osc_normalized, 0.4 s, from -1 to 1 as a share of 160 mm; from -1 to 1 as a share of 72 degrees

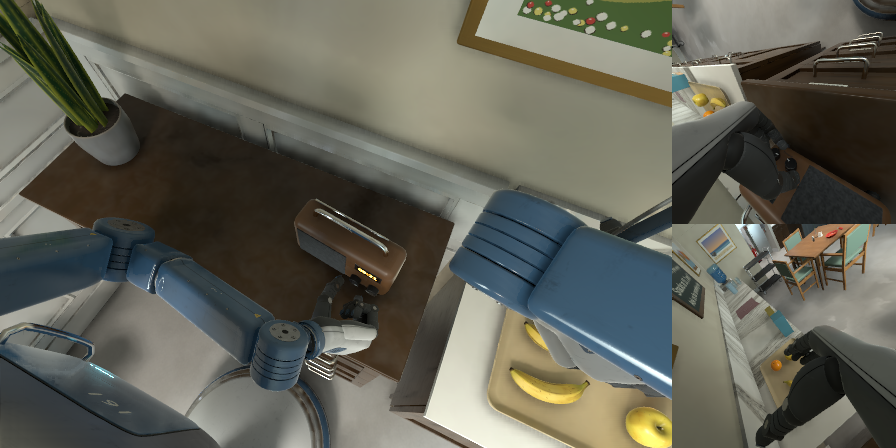R 532 -511 1383, 75 -41 -52, -62 -71 -34, 136, tips 21 -16 175, 30 148 177, 6 149 178, -18 150 173, -40 147 146. L 482 -160 1017, 89 17 -42, 14 78 61, 27, tips 21 -33 177, 22 -100 178, 9 -62 99, -14 -57 89, -31 -56 80. Camera 258 -222 1795, 42 18 -89, 42 -91 1

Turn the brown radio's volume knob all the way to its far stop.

[-0.002, 0.003, 0.001, 0.000, 0.000, 0.000, -1.00, 0.000, 0.000, 0.000, 0.000, 0.000, 0.000, 0.000, 0.000, 0.000, 0.000, 0.000, 0.000, 0.000, 0.000, 0.000, 0.004, 0.016, 0.008, -0.437, 0.048, 0.002, 0.58, 0.000, 0.000, 0.000, 0.000, 0.000, 0.000, 0.001, -0.001, 0.028, 0.002, 0.001, 0.017, 0.000, 0.002, 0.018]
